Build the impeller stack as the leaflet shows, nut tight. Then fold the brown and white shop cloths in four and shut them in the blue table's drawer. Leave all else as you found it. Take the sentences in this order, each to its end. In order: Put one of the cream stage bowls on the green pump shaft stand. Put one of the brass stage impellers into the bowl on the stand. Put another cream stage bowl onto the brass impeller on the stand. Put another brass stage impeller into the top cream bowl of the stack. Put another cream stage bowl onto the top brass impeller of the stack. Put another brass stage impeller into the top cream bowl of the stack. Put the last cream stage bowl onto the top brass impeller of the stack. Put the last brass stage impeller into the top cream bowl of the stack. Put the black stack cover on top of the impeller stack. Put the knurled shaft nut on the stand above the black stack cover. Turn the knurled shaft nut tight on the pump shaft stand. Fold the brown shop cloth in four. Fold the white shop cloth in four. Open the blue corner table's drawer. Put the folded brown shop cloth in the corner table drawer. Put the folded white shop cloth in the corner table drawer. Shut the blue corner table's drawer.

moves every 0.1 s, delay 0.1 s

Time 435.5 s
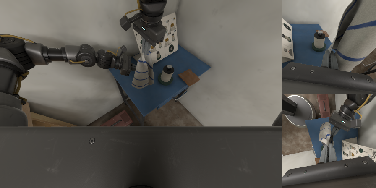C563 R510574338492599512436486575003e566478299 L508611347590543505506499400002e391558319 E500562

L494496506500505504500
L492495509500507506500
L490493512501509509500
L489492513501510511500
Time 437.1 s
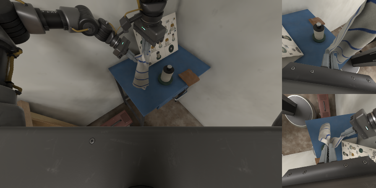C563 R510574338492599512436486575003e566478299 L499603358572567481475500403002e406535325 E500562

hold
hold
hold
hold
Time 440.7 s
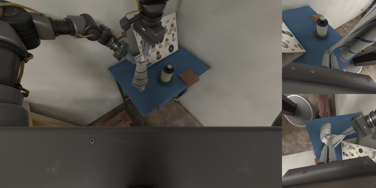C562 R509574338492599512436485575003e566479299 L496612365572566481474500403002e408541326 E500562

hold
hold
hold
hold
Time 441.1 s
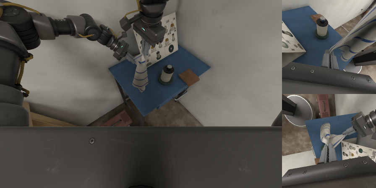C563 R509574338492599512436485575003e566479299 L496612365572566481474500403002e408541326 E500562

hold
hold
hold
hold
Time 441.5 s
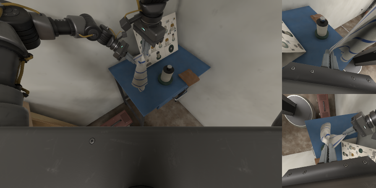C563 R509574338492599512436485575003e566479299 L496612365572566481474500403002e408541326 E500562

hold
hold
hold
hold
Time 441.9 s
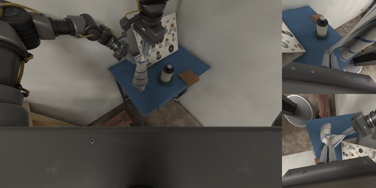C563 R509574338492599512436485575003e566479299 L496612365572566481474500403002e408541326 E500562

hold
hold
hold
hold
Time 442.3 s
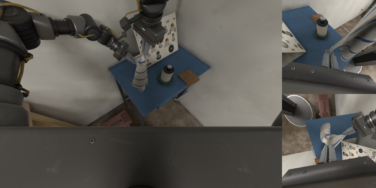C563 R509574338492599512436485575003e566479299 L496612365572566481474500403002e408541326 E500562

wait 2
L499502501
L499503502
hold
L498504502
hold
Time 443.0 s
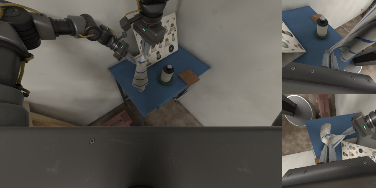C563 R509574338492599512436485575003e566479299 L496613365572566481474500403002e409541327 E500562

L498504502
L499502502
L500501501
L500501501
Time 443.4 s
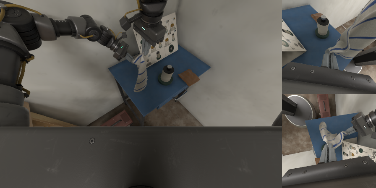C562 R510574338492599512436486575002e566478299 L495614366572567481475500403002e409542327 E500562

L499502501
L499502501
hold
L500501501
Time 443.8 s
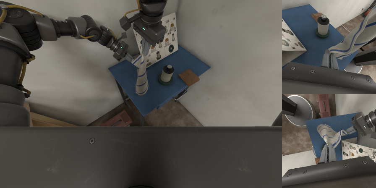C563 R510574338492599512436486575002e566478299 L495615366572567481475500403002e409542327 E500562

L499501501
L499502501
L499502501
hold
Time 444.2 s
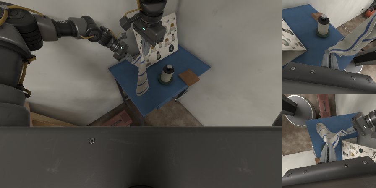C563 R510574338492599512436486575002e566478299 L494615366572567481475500403002e409543327 E500562

hold
hold
hold
hold
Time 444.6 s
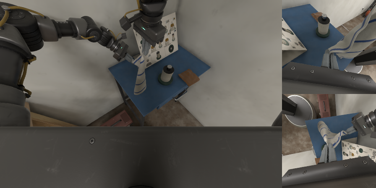C563 R510574338492599512436486575002e566478299 L494616367572567481475500403002e410543327 E500562

hold
hold
hold
L500500500
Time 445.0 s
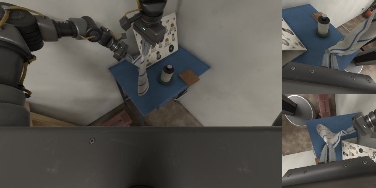C563 R510574338492599512436486575002e566478299 L494616367572567481475500403002e410543327 E500562

hold
hold
hold
hold
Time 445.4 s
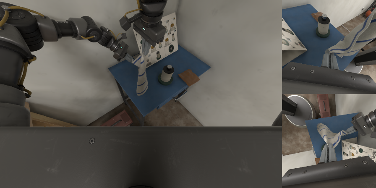C563 R510574338492599512436486575002e566478299 L494616367572567481475500403002e410543327 E500562

hold
hold
hold
hold
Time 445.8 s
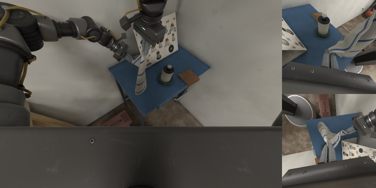C563 R510574338492599512436486575002e566478299 L494616367572567481475500403002e410543327 E500562

hold
hold
hold
hold
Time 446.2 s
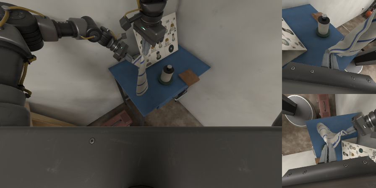C563 R510574338492599512436486575002e566478299 L494616367572567481475500403002e410543327 E500562

hold
hold
hold
hold
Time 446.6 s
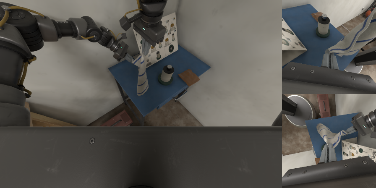C563 R510574338492599512436486575002e566478299 L494616367572567481475500403002e410543327 E500562

hold
hold
hold
hold
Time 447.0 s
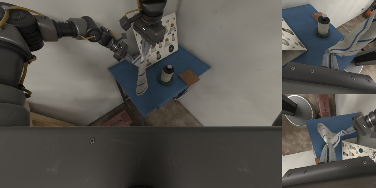C563 R510574338492599512436486575002e566478299 L494616367572567481475500403002e410543327 E500562

hold
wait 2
R500500500500500500504
hold
hold
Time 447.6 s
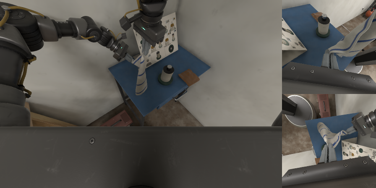C563 R510574338492599512436486575002e566478299 L494616367572567481475500403002e410543327 E500562

hold
hold
hold
hold
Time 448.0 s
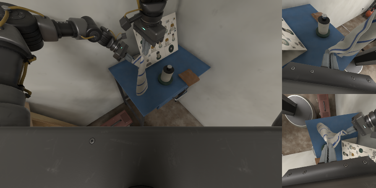C563 R510574338492599512436486575002e566479299 L494616367572567481475500403002e410543327 E500562

hold
R502500499 L501497501500501501500
R505500498 L501494502501501503500
R509501496501501499500 L502489503502502505500
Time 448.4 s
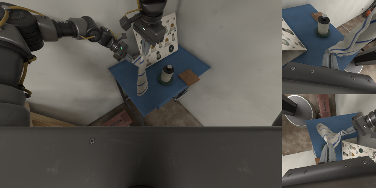C563 R510574338492599512436486575002e567478299 L495615367571567481474500403002e411542327 E500562

R512502495502501498500 L503485504502503507500
R515503493502501497500e503492496 L504479506503505509500
R518504493502502497500 L503476507503505511500
R519505493502502496500 L503475508505506512500
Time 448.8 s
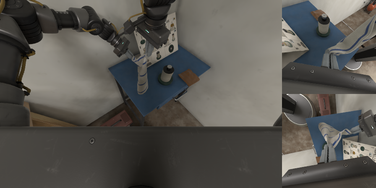C563 R514575336495599514436486576002e568477298 L495610369565574480471500404002e416535328 E500562

R519506494502502496500 L503477508506506512500
R518506495502502496500 L504476510508506511500
R517507496502502496500 L503477511510506511500
R516508498501502496500 L503478511512506511500
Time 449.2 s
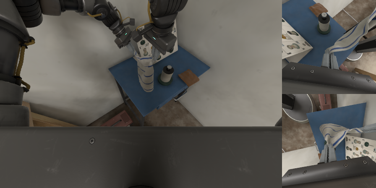C563 R521578333500599517438487577002e570476297 L496601372551584482463503407002e427523327 E500562

R516509499501502496500 L502477512514507510500
R516509499501502495500 L503478512514507510500
R516509498502502495500 L503478512514507510500e521479491
R514508499501502496500 L503480511512506509500e519486493
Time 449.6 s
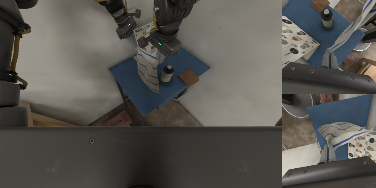C563 R528582333506598518439489579002e570477297 L498592377537593494454513412002e437511324 E500562

R512506499501502497500e503504504 L502483509510505507500e514489494
R509505499e505506506 L501488507508504505500e511491495
R506503499500501498500e505505506 L501493505505502504500
R503502499 L499496503503501502500
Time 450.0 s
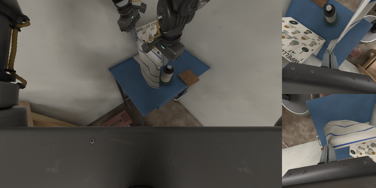C562 R533584333511597520441490580002e571478298 L499585381528596505446520419002e443506321 E500562

hold
hold
hold
L499500502500499500500
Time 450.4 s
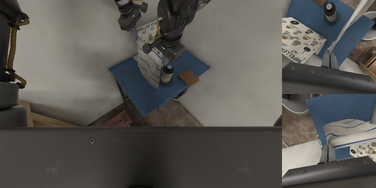C563 R533584333512597520441491580002e572479299 L499584381526596507444521420002e445505321 E500562

L499500502
hold
hold
hold
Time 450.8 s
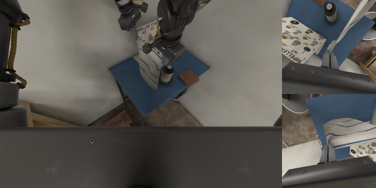C563 R533584333511597520441490580002e571479299 L499584381526596507444521420002e445505321 E500562

hold
hold
hold
hold
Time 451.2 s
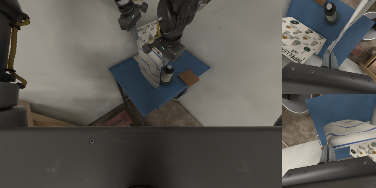C563 R533584333512597520441490580002e571479299 L499584381526596507444521420002e445505321 E500562

hold
hold
hold
hold
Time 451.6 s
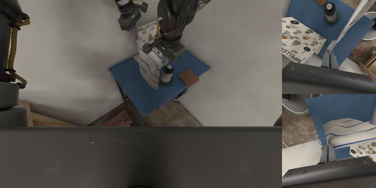C563 R533584333512597520441490580002e571479299 L499584381526596507444521420002e445505321 E500562

hold
hold
hold
hold
